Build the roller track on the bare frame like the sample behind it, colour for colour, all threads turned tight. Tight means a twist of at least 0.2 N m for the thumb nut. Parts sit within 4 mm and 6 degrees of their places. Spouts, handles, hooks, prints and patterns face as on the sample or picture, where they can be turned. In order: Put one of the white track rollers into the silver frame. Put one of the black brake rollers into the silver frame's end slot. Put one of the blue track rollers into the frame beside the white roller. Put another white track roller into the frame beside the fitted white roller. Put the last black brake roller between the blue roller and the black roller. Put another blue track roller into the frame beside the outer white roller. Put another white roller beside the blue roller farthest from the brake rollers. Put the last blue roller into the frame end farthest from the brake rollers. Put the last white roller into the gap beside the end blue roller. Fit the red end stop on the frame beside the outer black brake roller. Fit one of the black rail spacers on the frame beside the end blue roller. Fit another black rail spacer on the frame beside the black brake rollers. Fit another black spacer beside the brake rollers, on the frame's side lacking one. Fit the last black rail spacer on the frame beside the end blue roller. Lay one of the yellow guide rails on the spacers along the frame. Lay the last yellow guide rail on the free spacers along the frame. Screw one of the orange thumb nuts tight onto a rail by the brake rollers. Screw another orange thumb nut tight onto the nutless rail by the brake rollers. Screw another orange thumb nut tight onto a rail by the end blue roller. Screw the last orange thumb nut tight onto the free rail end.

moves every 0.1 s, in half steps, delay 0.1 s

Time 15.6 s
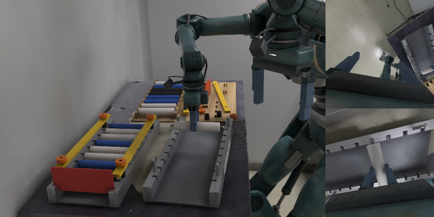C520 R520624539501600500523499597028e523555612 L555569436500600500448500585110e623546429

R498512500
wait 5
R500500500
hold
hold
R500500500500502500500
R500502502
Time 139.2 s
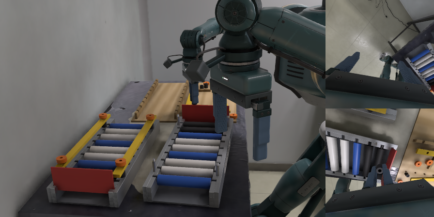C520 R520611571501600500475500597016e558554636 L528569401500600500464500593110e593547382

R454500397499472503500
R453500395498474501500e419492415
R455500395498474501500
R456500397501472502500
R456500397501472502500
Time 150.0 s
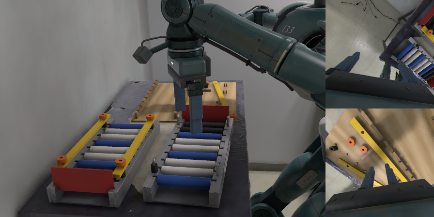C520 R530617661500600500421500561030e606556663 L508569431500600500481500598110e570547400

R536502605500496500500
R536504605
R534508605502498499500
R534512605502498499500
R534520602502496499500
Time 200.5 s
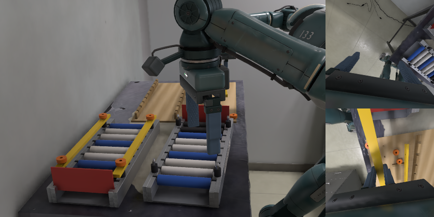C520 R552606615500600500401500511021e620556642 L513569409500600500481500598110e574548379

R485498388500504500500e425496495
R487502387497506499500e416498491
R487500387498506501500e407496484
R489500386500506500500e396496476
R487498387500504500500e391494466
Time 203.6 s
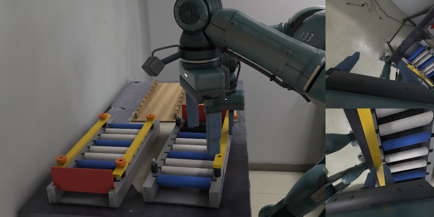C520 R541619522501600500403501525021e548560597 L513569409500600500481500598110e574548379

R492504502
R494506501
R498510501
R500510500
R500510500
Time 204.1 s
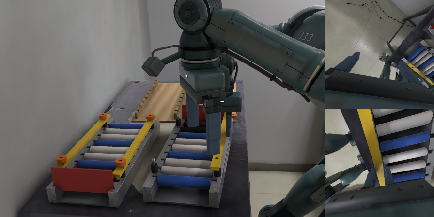C520 R540621523501600500403501525021e548561597 L513569409500600500481500598110e574548379

R500510500
R502510499
R502510499
R500510500
R500510500
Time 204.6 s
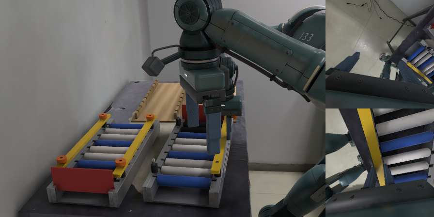C520 R540624522501600500403501525021e548563597 L513569409500600500481500598110e574548379

R500510500
R500508500
hold
R500502500502500499510
R500502500502500499509
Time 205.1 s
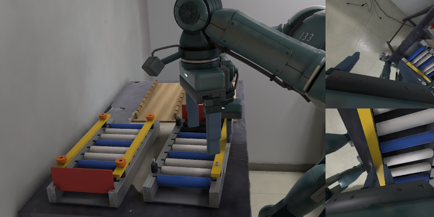C520 R540626522501600500403501525022e548564596 L513569409500600500481500598110e574548379

hold
hold
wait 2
R500488500
R500476500
R498460501
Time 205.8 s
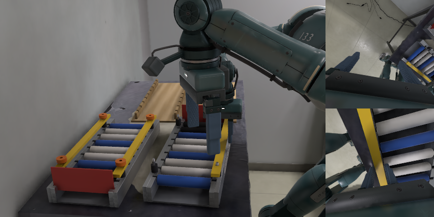C520 R540624522501600501403501525030e548563596 L513569409500600500481500598110e574548379

R498450501
R500454500
R502468499
R502484499
hold
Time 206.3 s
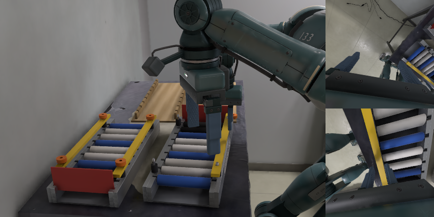C520 R540614522501600501403501525030e547558597 L513569409500600500481500598110e574548379

hold
hold
B502498500
B508491499
B516483499
R497502504 B522477499
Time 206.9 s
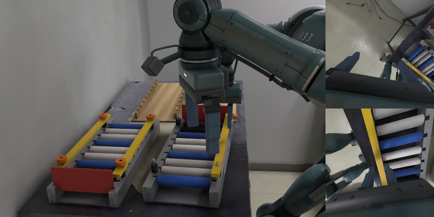C520 R539614525501600501403501525030e545558600 L512569411500600501481499598110e571548383

B522478499
B516484499
B506493499
hold
hold
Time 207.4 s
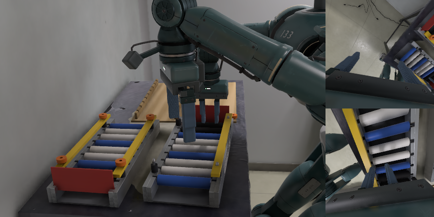C520 R532614535501600501403501525030e540558609 L505569421500600500481500598110e566548391

hold
hold
hold
R501500502500500500510
R499500512
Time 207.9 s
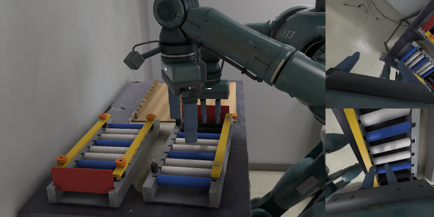C520 R532614534501600501403501525030e540558608 L505569421500600500481500598110e566548391

R499500528
R498500556
R496502582500498500500
R497502599
R498502610
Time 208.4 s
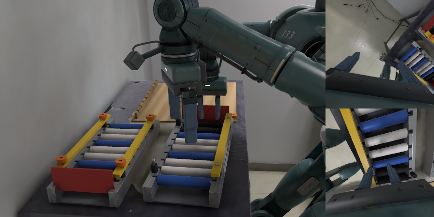C520 R532614548501600501403501524040e549558623 L505569421500600500481500598110e566548391

R497502616500498500500
R497502616
R496500614
R496500614
R497502616500498500500
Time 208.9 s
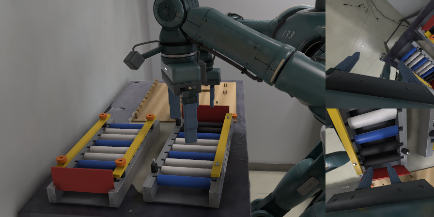C520 R531615578501600500403501523040e572558643 L505569421500600500481500598110e566548391

R497502616
R497502616e580492534
R496502614502498499500
R496502614
R497502616503498501500
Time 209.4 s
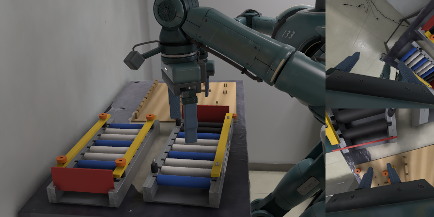C520 R530615608501600500402501522040e592558652 L505569421500600500481500598110e566548391

R497502616501498502500
R497502616
R496502614500498500500
R496502614
R497502616502498499500
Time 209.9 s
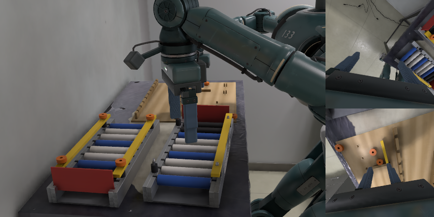C520 R529616641500600500402500520040e603558654 L505569421500600500481500598110e566548391

R497502616
R497502616503498501500
R496504614
R496510614501498502500e476496497 Le498500501
R495516612
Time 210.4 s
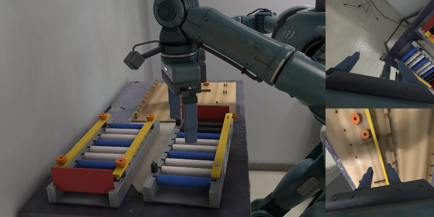C520 R528617671500600500402500519040e601558653 L505569421500600500481500598110e566548391

R494522603503498501500
R496530584502498499500
R496530552
R498526522
R497516504
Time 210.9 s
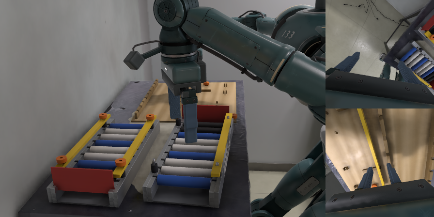C520 R528623689500600500402500518040e592560652 L505569421500600500481500598110e566548391

R498508501
R497504499
hold
hold
hold
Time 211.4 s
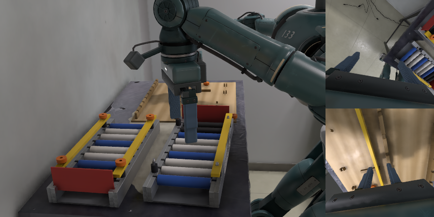C520 R527625690500600500402500518040e592561651 L505569421500600500481500598110e566548391

hold
R500486500
R503474496500498500500
R511470478500496500500
R518476465498496501500
R516492471
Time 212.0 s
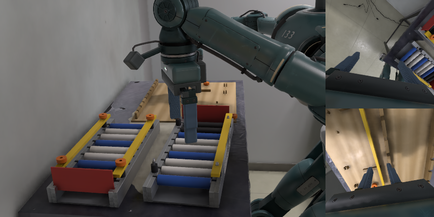C520 R529619686499600500401499516040e597559653 L505569421500600500481500598110e566548391

R508510485498498501500
R502516495500498500500
R501510497
hold
hold
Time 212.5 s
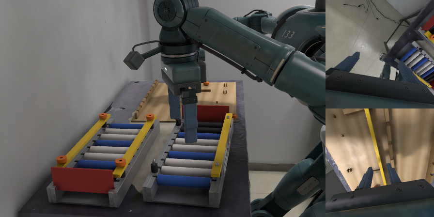C520 R530621684499600500401499515040e599559653 L505569421500600500481500598110e566548391

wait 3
R498502492500500500482
R497506481499500498500
R494514464498500496500
R493520449500500496500
R489530433499500494500
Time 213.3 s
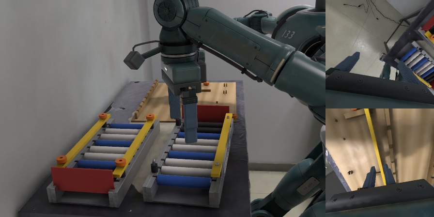C520 R529623678501600499401501515022e599560653 L505569421500600500481500598110e566548391

R489536429497500495500
R491542441497500495500
R498544462
R499536482
R502526495
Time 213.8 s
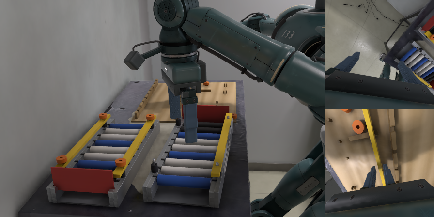C520 R528634664505600499401505515022e597562652 L505569421500600500481500598110e566548391

R500512500
R500504500
hold
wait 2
R498500501500500500478
hold
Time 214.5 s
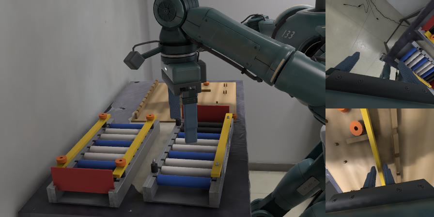C520 R527636664505600498401505515013e596563652 L505569421500600500481500598110e566548391

hold
hold
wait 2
R500498500
R500488500
R500474500500502500500
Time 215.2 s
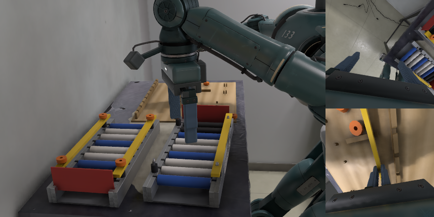C520 R527635664505600498401505515008e597563652 L505569421500600500481500598110e566548391

R498460501499510498500
R496454505496520497500
R494462506494530497500e488484499
R492478507493536495500e480488497
R489488506494538494500e479496495
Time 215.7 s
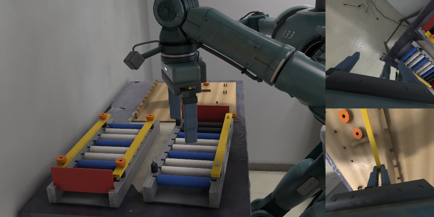C520 R526626665507600493406509534008e595560652 L505569421500600500481500598110e566548391

R489492506494538494500
R492494507493538495500
R492498507493538495500
R491500505493538495500
R489500506495538496500
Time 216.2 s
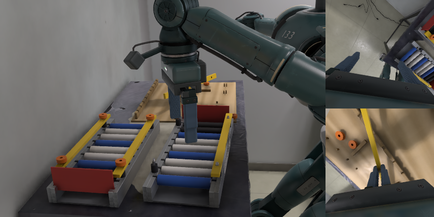C520 R523624667508598483427517566008e590560651 L505569421500600500481500598110e566548391

R489500506495538496500
R489500506493538495500
R489500506493538495500
R490500507493538495500
R489498506495538496500
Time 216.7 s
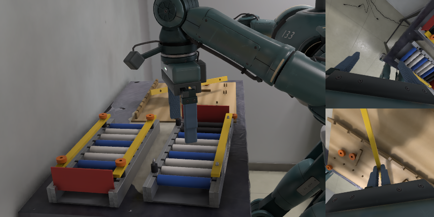C520 R521625668506597475451524584008e585562649 L505569421500600500481500598110e566548391

R489498506494538494500
R488498507493538495500
R488500507493538495500
R490500507494536497500
R489500506494536497500
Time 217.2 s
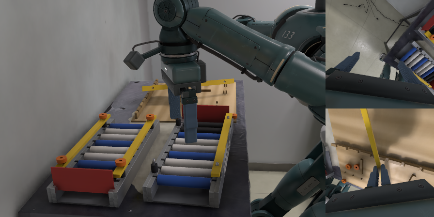C520 R518624670500595468484531594008e581563648 L505569421500600500481500598110e566548391

R489500508493538495500
R488498507493538495500
R488498507494538497500
R489500508496538500500
R487500509495538503500
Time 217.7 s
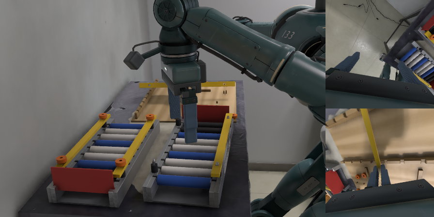C520 R515624672491593464517537591008e579564647 L505569421500600500481500598110e566548391

R487500509494538506500
R484500509495538507500
R484498509495538507500
R484498509495538507500
R487500509495538507500
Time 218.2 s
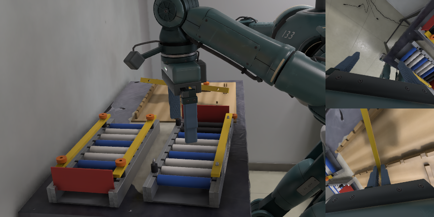C520 R511624674474590465545543578008e585564649 L505569421500600500481500598110e566548391

R487500509496538509500
R485498510496538509500
R486498512495538507500
R486498512495538507500
R486500512495538507500
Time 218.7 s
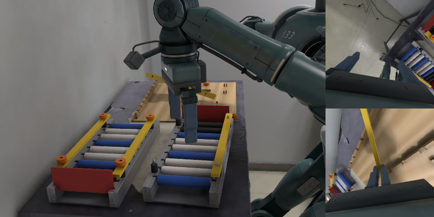C520 R507624677457586473566550556008e593564652 L505569421500600500481500598110e566548391

R488500511495538507500
R488498511495538507500
R489498513495538507500
R489500513495538507500e516490505
R489502513495538507500
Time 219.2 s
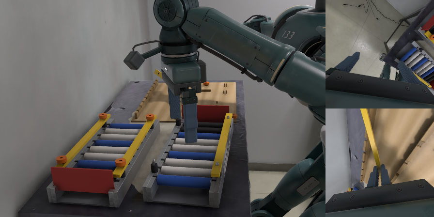C520 R504624680444582487577557528008e600563653 L505569421500600500481500598110e566548391

R486502512495538507500
R489508513495538507500
R489514513495536507500
R490522515495536507500
R491538512497534506500
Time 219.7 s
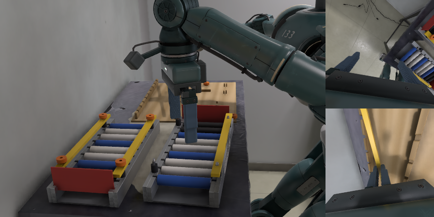C520 R501626684437578503578563499008e602563653 L505569421500600500481500598110e566548391

R493552508498528505500
R496550505497516504500
R499536503498506501500
R500518500500502500500
hold
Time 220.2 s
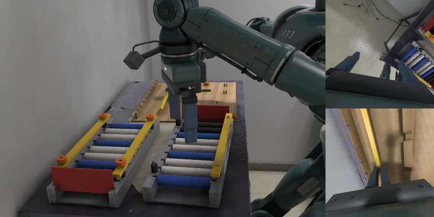C520 R500637685436576511575565487008e599566653 L505569421500600500481500598110e566548391

R500500500
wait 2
R500502500
R500506500
R500508500
R500506500
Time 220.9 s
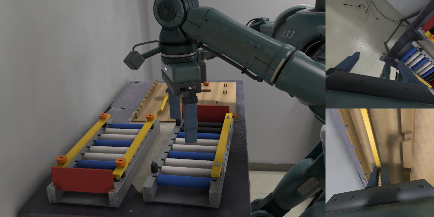C520 R500637685436576511575565487008e599566652 L505569421500600500481500598110e566548391

R500506500
R500506500
R500506500
R501508502
R501510502
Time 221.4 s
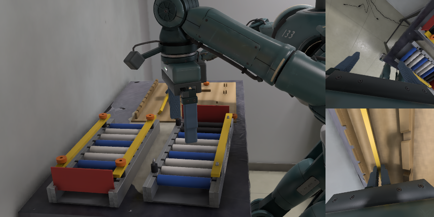C520 R500638685436576510575565487008e598567652 L505569421500600500481500598110e566548391

R500500500
hold
hold
hold
hold
hold
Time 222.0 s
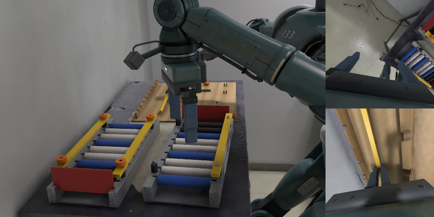C520 R500638685436576510575565487008e598567652 L505569421500600500481500598110e566548391

R501502502500500500510
R501502502500500500507
hold
R502502499
hold
hold
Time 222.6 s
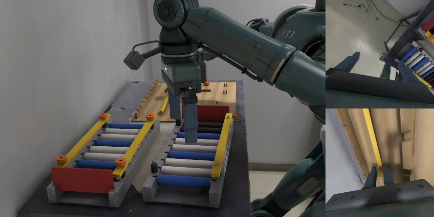C520 R500638685436576510575565487015e598567652 L505569421500600500481500598110e566548391

R504498500
R511488499
R517468498
R516440496501500497500
R509422491500500491525
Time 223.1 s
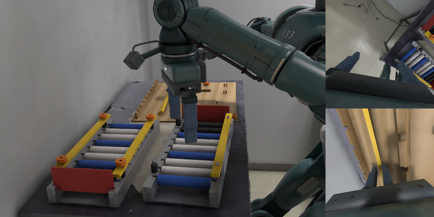C520 R503634685437577511575564487015e603564653 L505569421500600500481500598110e566548391

R498416480497500481500
R491430471495500471500
R488458465493500463500
R489484463492500461500
R491500462494500460500
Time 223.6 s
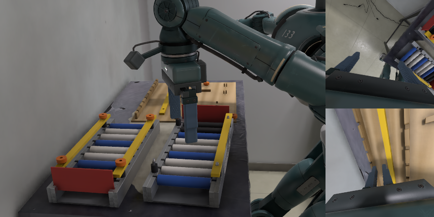C520 R502618678456589507588545485015e596560652 L505569421500600500481500598110e566548391

R491504462494500460500
R488506461494500460500
R489514463492500461500
R491526466494500464500
R495536473496500472500
